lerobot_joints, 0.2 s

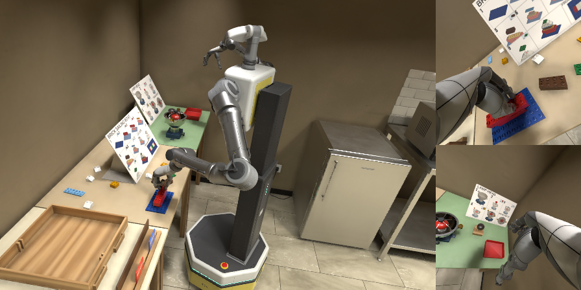R joints 14 79 16 130 76 -92 40, 505 -457 472, 0 0 -100, 100 0 0, 104, tips 9 -10 133, 25 112 135, 7 113 135, -11 113 131. L joints -49 44 11 136 -162 54 -138, 235 412 69, 0 1 -100, -92 -38 0, 10, tips 16 -37 135, 26 -63 136, 7 -64 136, -11 -44 71. Torso joints 829. Base. Camera -468 1309 951, 38 -79 -48, -87 -49 11
{"right_j1.pos": 14.4, "right_j2.pos": 78.6, "right_j3.pos": 16.1, "right_j4.pos": 130.5, "right_j5.pos": 75.6, "right_j6.pos": -92.5, "right_j7.pos": 40.2, "right_grip.pos": 100, "right_thumb_x.pos": 8.8, "right_thumb_y.pos": -10.0, "right_thumb_z.pos": 133.1, "right_index_x.pos": 24.9, "right_index_y.pos": 112.2, "right_index_z.pos": 134.9, "right_middle_x.pos": 6.5, "right_middle_y.pos": 112.7, "right_middle_z.pos": 135.3, "right_ring_x.pos": -11.4, "right_ring_y.pos": 113.1, "right_ring_z.pos": 131.3, "left_j1.pos": -48.9, "left_j2.pos": 44.1, "left_j3.pos": 10.9, "left_j4.pos": 135.6, "left_j5.pos": -161.5, "left_j6.pos": 53.7, "left_j7.pos": -137.9, "left_grip.pos": 10, "left_thumb_x.pos": 16.3, "left_thumb_y.pos": -37.0, "left_thumb_z.pos": 134.6, "left_index_x.pos": 25.9, "left_index_y.pos": -62.7, "left_index_z.pos": 136.0, "left_middle_x.pos": 7.3, "left_middle_y.pos": -63.7, "left_middle_z.pos": 135.6, "left_ring_x.pos": -10.7, "left_ring_y.pos": -43.7, "left_ring_z.pos": 71.1, "t1.pos": 828.7, "forward.pos": 0.0, "left.pos": 0.0, "turn_left.pos": 0.0}

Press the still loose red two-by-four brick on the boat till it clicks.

{"right_j1.pos": 14.4, "right_j2.pos": 78.6, "right_j3.pos": 16.1, "right_j4.pos": 130.5, "right_j5.pos": 75.6, "right_j6.pos": -92.5, "right_j7.pos": 40.2, "right_grip.pos": 100, "right_thumb_x.pos": 8.8, "right_thumb_y.pos": -9.9, "right_thumb_z.pos": 133.1, "right_index_x.pos": 24.9, "right_index_y.pos": 112.2, "right_index_z.pos": 134.9, "right_middle_x.pos": 6.5, "right_middle_y.pos": 112.7, "right_middle_z.pos": 135.4, "right_ring_x.pos": -11.4, "right_ring_y.pos": 113.0, "right_ring_z.pos": 131.4, "left_j1.pos": -48.9, "left_j2.pos": 44.1, "left_j3.pos": 10.9, "left_j4.pos": 135.6, "left_j5.pos": -161.5, "left_j6.pos": 53.6, "left_j7.pos": -137.9, "left_grip.pos": 4, "left_thumb_x.pos": 16.3, "left_thumb_y.pos": -38.0, "left_thumb_z.pos": 134.6, "left_index_x.pos": 25.9, "left_index_y.pos": -61.7, "left_index_z.pos": 136.0, "left_middle_x.pos": 7.3, "left_middle_y.pos": -62.7, "left_middle_z.pos": 135.6, "left_ring_x.pos": -10.7, "left_ring_y.pos": -43.7, "left_ring_z.pos": 72.1, "t1.pos": 828.7, "forward.pos": 0.0, "left.pos": 0.0, "turn_left.pos": 0.0}
